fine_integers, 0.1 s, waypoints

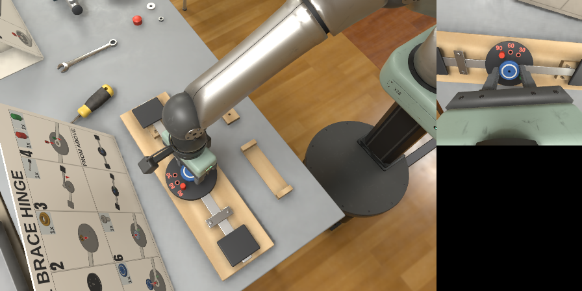R 676 -125 56, 4 0 -100, 16 -99 0, 45. Camera 790 146 791, -24 -35 -90, -83 56 1
67554,-12485,5594,-31304,-2469,-595,4521

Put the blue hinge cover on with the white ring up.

67596,-12475,5044,-31322,-2330,-604,3521
